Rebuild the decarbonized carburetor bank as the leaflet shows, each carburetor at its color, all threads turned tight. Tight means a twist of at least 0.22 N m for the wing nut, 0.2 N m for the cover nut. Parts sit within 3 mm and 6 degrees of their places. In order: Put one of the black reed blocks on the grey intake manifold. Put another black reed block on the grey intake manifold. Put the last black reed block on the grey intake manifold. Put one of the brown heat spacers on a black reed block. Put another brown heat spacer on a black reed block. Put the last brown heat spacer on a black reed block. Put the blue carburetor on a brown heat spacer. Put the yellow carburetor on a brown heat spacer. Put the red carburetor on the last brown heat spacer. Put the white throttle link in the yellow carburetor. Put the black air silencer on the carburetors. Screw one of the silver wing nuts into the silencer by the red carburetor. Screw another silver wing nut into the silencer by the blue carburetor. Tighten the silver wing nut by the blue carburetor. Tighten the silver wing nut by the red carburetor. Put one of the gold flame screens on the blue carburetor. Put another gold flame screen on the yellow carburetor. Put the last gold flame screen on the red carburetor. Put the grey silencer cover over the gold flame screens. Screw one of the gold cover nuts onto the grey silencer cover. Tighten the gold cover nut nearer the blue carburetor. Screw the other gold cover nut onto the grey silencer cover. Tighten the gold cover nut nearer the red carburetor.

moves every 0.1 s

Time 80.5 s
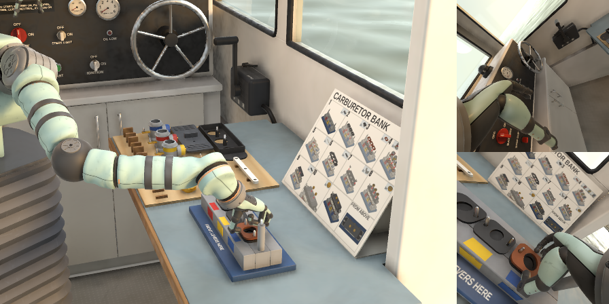C523 R511679568496599512595500532026t513513591i514566591m506538553e419630557 L333599795500600500437500423081t513510603i518411604m503411605e251581757

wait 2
Rt500503499i500496499
Rt499500500i500499500
Rt499499500i500501500
Rt500498500i500502500
Rt500497500i500503500
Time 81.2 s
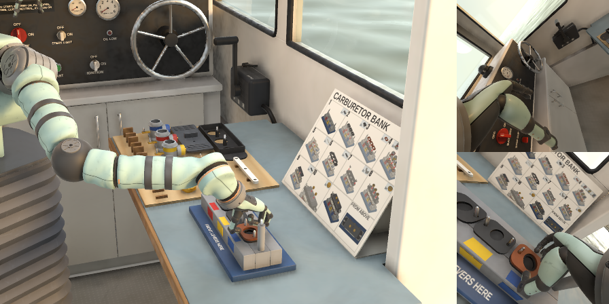C523 R511679568496599512595500532027t513512591i513567591m506538553e419630557 L333599795500600500437500423081t513510603i518411604m503411605e251581757

Rt500494503i500506503m500499504
Rm500498506
Ri499503503m500498506
Rm500500505
Rm500501504
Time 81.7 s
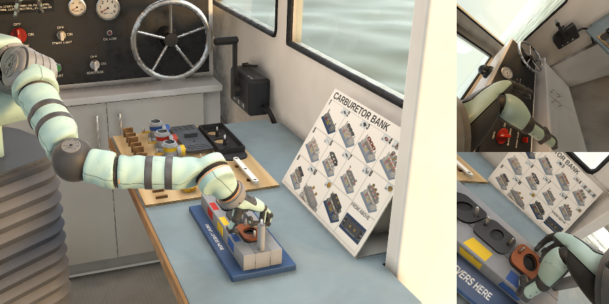C523 R511679568496599512595500532035t513506594i513572595m506536559e419630557 L333599795500600500437500423081t513510603i518411604m503411605e251581757

hold
hold
R499487500i500500499
R498475502
R493467509499500500500
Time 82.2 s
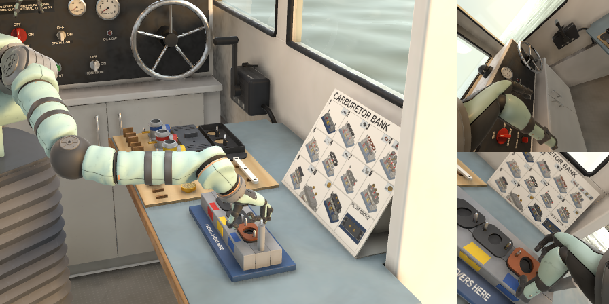C523 R511674569496599512595500532036t513506594i512572594m505537562e418627555 L333599795500600500437500423081t513510603i518411604m503411605e251581757

R486465518
R478473529499500499500
R472483538
R469489542499500500500
R469492542
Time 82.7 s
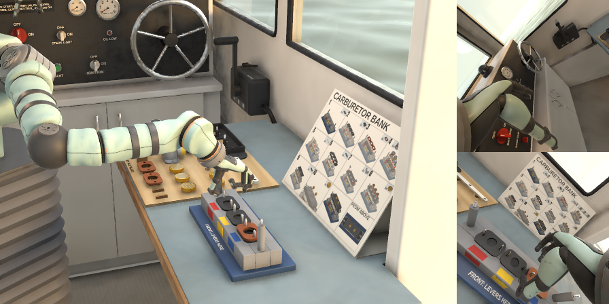C523 R499662585498600509595499532036t513506594i512572594m505537562e410618548 L333599795500600500437500423081t513510603i518411604m503411605e251581757

R470493542499500500500e492497496
R470493542e495496497
R470493542500500500500e500495499
R470494542499500500500e504495500
R470499541e508499503
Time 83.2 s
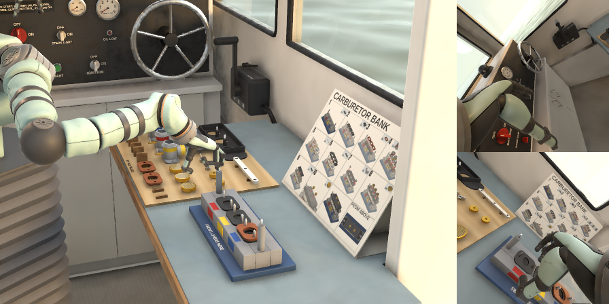C523 R483659609499600506595499531036t513506594i512572594m505537562e408615547 L333599795500600500437500423081t513510603i518411604m503411605e251581757

R470506541499500500500
R472512540
R473516539499500500500
R472518538
R472518538499500500500
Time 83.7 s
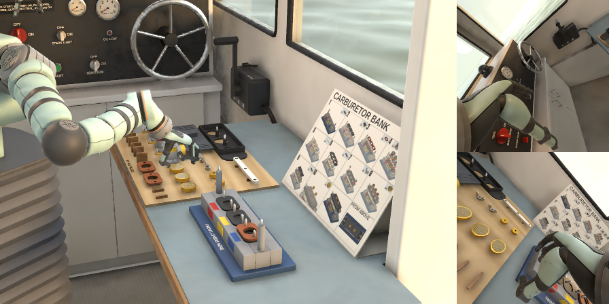C523 R467667631499600504595499531036t513506594i512572594m505537562e418619552 L333599795500600500437500423081t513510603i518411604m503411605e251581757

R472518538e526521524
R473518538499500500500e524530529
R473518537
R474517536499500501500
R476515531
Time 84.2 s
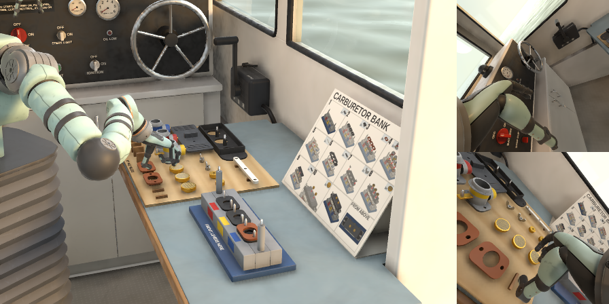C523 R453677652500600501595499530036t513506594i512572594m505537562e430636569 L333599795500600500437500423081t513510603i518411604m503411605e251580757

R480513525
R486512517500499500500
R491511510
R495506504
R498501501
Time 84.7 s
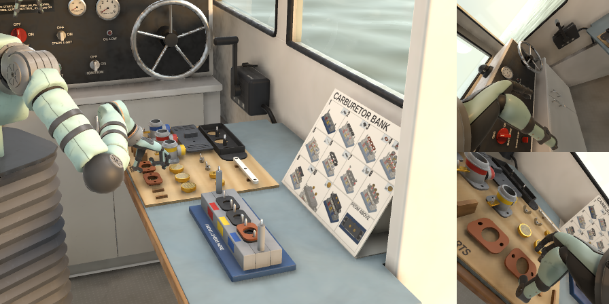C523 R446684661500600500595499531036t513506594i512572594m505537562e429648579 L333599795500600500437500423081t513510603i518411604m503411605e251580756

hold
hold
hold
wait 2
R501499497
hold
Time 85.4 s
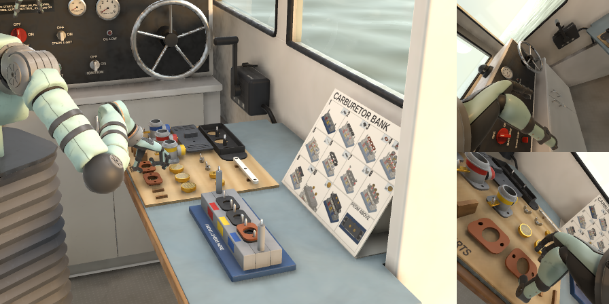C523 R447684661500600501595500531036t513506594i512572594m505537562e429648579 L333599795500600500437500423081t513510603i518411604m503411605e251581757

hold
hold
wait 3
R499506499499501500500
R499513499
R499514499
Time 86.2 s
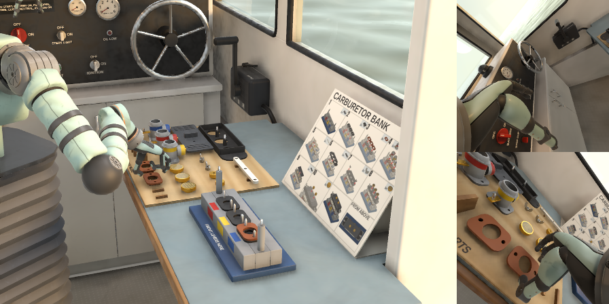C523 R447687661500600500595500530036t513506594i512572594m505537562e428649579 L333599795500600500437500423081t513510603i518411604m503411605e251581757

R499511499
R499506499
hold
hold
hold
Rt500505497i501495497
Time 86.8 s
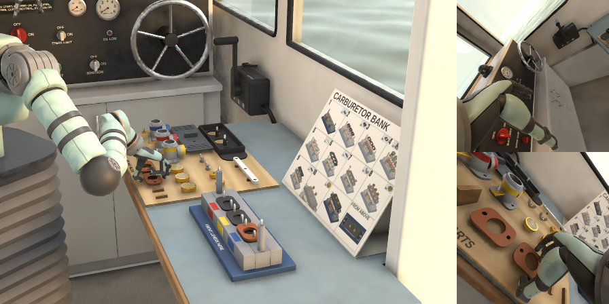C523 R446691661500600500595500531035t513506594i512572594m505537562e427649579 L333599795500600500437500423081t513510603i518411604m503411605e251580757

hold
Rt500504497i500495498
Rt500503499i500497500
Rt501506499i501495500
Rt500502500i500499500
Rt500503500i500497499m500500499
Rt500504500i500496499m500500497
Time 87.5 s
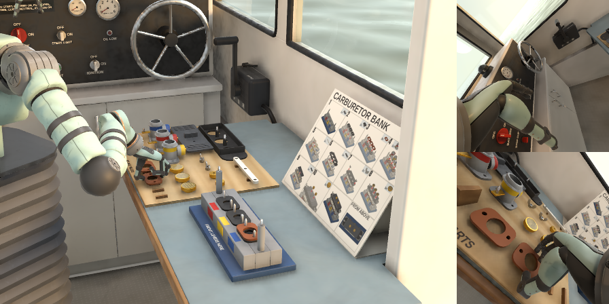C523 R446691661500600500595500531027t513512591i513566592m505537561e427649579 L333599795500600500437500423081t513510603i518411604m503411605e251580757

Rt500504499
Rt500505499m500500497
Rm500500497
hold
Ri501496499
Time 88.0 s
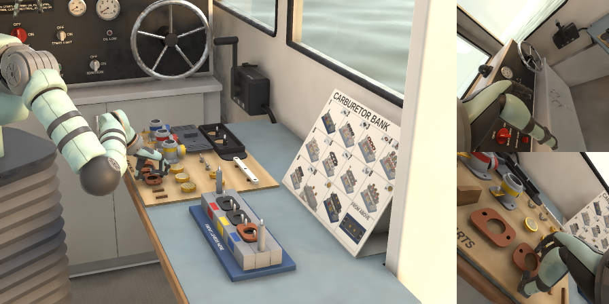C523 R446691661500600500595500531026t513513591i513566591m506537557e427649579 L333599795500600500437500423081t513510603i518411604m503411605e251580757

R500494499
R500486499e505495500
R505477494e509487495
R513471484i500494498m500500499e510476484
R520470473501500501500t501506499m500500498e507463472
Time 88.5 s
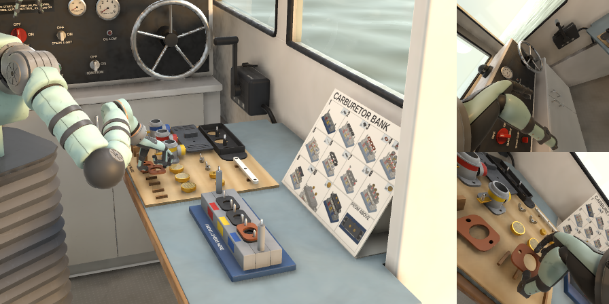C523 R450680656500600500595500530026t513513591i513566591m506537556e430643576 L333599796500600500436500423081t513510603i518411604m503411605e251580756

R525472465
R529475461501500500500
R530475461501500500500i501493499m500501498
R530475462501500500500
R530475462502500499500
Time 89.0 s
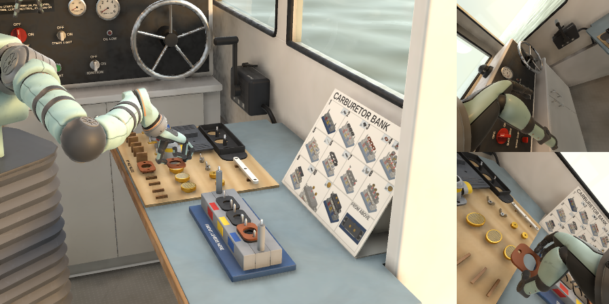C523 R466667635498600503595501531026t514513591i513566592m506538553e425619557 L333599795500600500437500423081t513510603i518411604m503411605e251581756

R531475461
R531476461501500500500
R531481461
R532488459501501499500
R533498458501501499500e488508496
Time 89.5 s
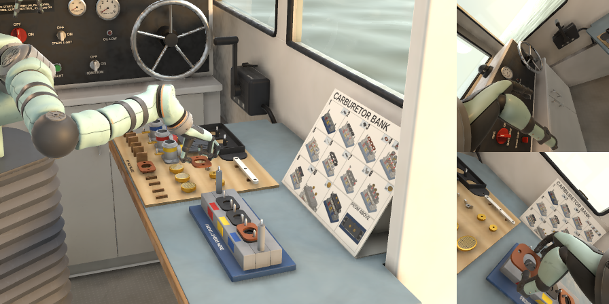C523 R484658613498600506595500531026t514513591i513566592m506538553e413613549 L333599795500600500436500423081t513510603i518411604m503411605e251581757

R532509459501500500500
R531516460501500500500
R531518461
R528517464500500500500
R523514469501500500500
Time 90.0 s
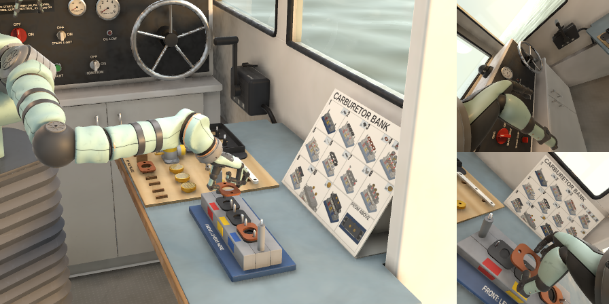C523 R500666592497600508595500531026t514513591i513566592m506538553e413618550 L333599795500600500437500423081t513510603i518411604m503411605e251581757

R518513477
R511514486
R506510493
hold
R499499500
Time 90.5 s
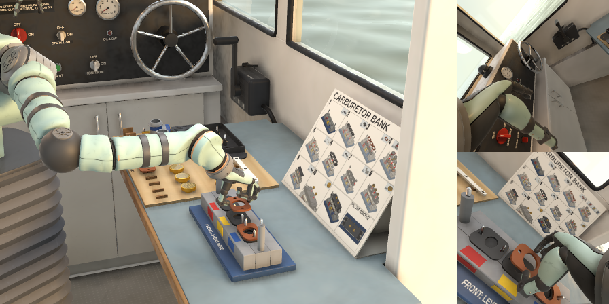C523 R505672586497600509595500531026t514513591i513566592m506538553e415622552 L333599795500600500437500423081t513510603i518411604m503411605e251581757

hold
hold
hold
hold
hold
R499498501
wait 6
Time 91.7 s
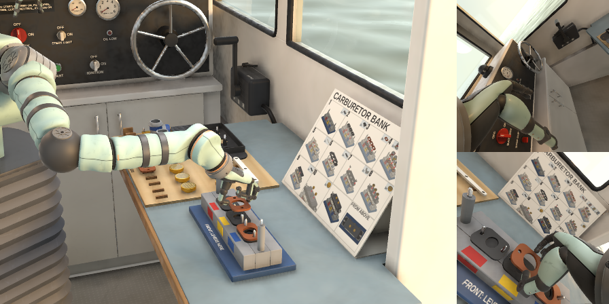C523 R505672587497600509595500531026t514513591i513566592m506538553e415622552 L333599795500600500437500423081t513510603i518411604m503411605e251581757

R500500500501500499500
R500502500503499498500
R499504500502499498500
R499506500
R499506500
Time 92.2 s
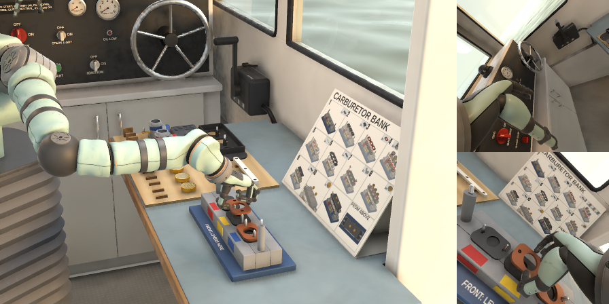C523 R505674587499599511595497532026t514513591i513566592m506538553e414625552 L333599795500600500437500423081t513510603i518411604m503411605e251581757

R499507500
R499510500
R499511499
R500506500
hold
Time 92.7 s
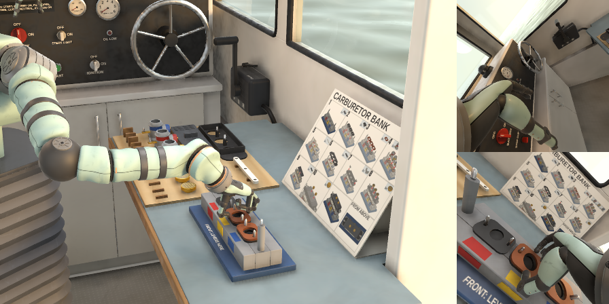C523 R505679587499599511595497532026t514513591i513566592m506538553e414628553 L333599795500600500437500423081t513510603i518411604m503411605e251581757

R499498500
hold
Rt500505499i501495498
Rt500502500i500498500
Rt500499500i500501500
Rt499498500i500502500
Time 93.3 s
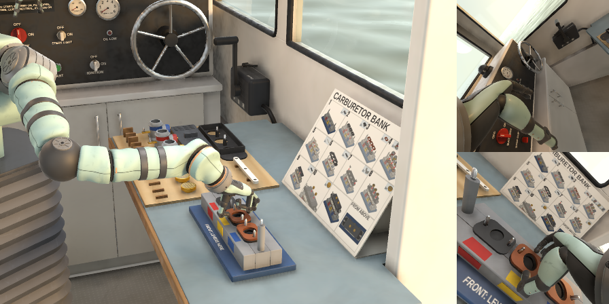C523 R505679587499599511595497532026t513513591i513566592m506538553e414628553 L333599795500600500437500423081t513510603i518411604m503411605e251581757

Ri500503500
Rt500494503i500507503m500499503
Rt500495503i499505503m500500505
Rm500500505
Rm500500505
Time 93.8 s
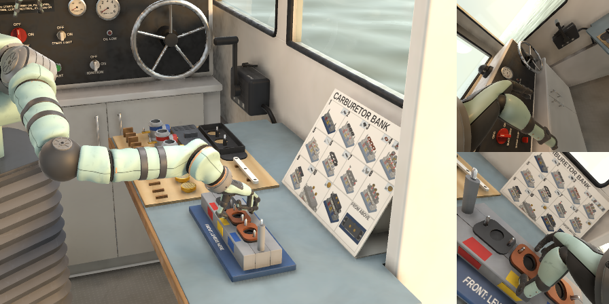C523 R505679587499599511595497532035t513507594i513572595m506538557e414628553 L333599795500600500437500423081t513510603i518411604m503411605e251581757

Rm500499504
Rm500499503
hold
Rm500500501
R499497500
R499487500i500500499
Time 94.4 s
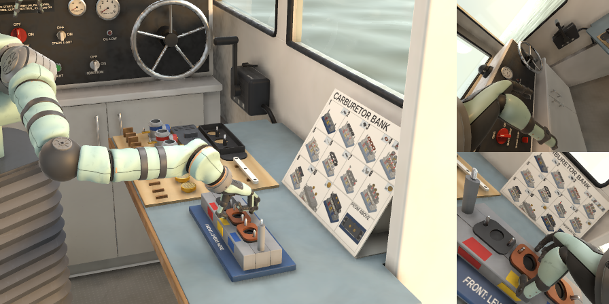C523 R505679587499599511595497532035t513506594i512572595m506537562e414628553 L333599795500600500437500423081t513510603i518411604m503411605e251581757

R499474502
R496466513499500501500
R492464525e504481496
R488469536499500500500
R486475544
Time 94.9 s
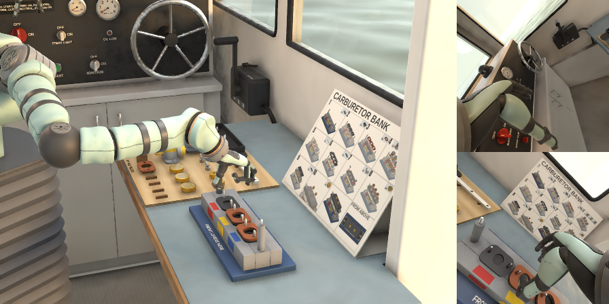C523 R502663597499600509595498531035t513506594i512572594m506537562e416618551 L333599795500600500437500423081t513510603i518411604m503411605e251580756

R483480547499500500500
R481483548499500500500
R479488547499500500500
R477494547
R475503546500500500500
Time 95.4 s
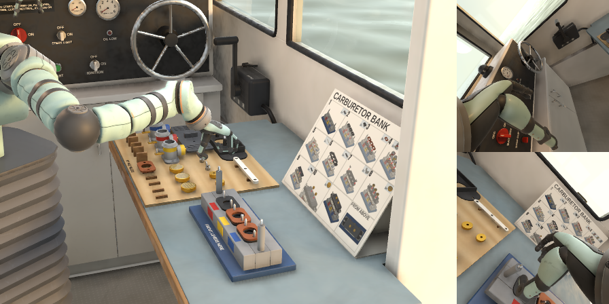C523 R492656623500600506595498531035t513506594i512572594m506537562e424611554 L333599795500600500437500423081t513510603i518411604m503411605e251580756

R474511544499500500500
R473515542
R471516541
R470516540499500501500e526505525
R469516538
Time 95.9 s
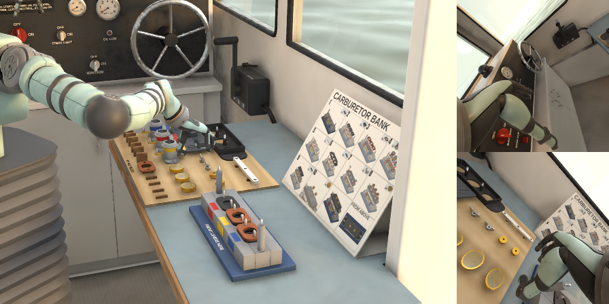C523 R477665647500600504595499531035t513506594i512572594m506537562e438610566 L333599795500600500437500423081t513510603i518411604m503411605e251580756

R467516537
R465516536499500500500
R463516535
R462516534
R462516532499499501500
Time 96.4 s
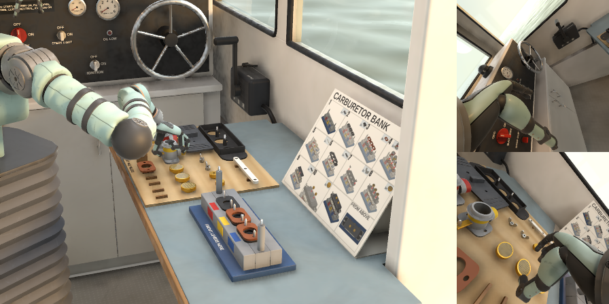C523 R458675668500600502595499531035t513506594i512572594m506537562e445631585 L333599795500600500437500423081t513510603i518411604m503411605e251580756

R463515529
R466513525499500500500
R471511520
R479511513
R487511507
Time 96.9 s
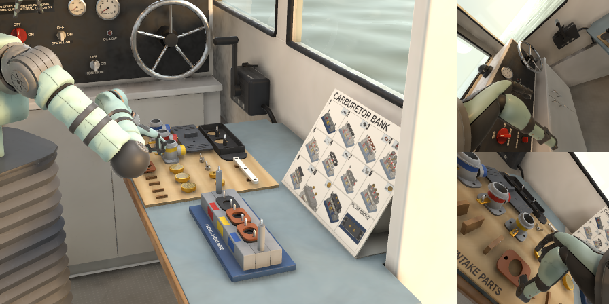C523 R441682681500600500595500531035t513506594i512572594m506537562e440650602 L333599796500600500437500423081t513510603i518411604m503411605e251580756

R494506503
R498501500
hold
hold
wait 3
R501499498
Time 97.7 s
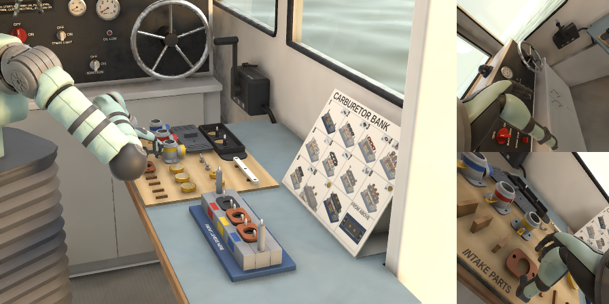C523 R440684682500600500595500531035t513506594i512572594m506537562e439652603 L333599795500600500437500423081t513510603i518411604m503411605e251580756

hold
R500499498
hold
hold
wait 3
R499506499499500500500
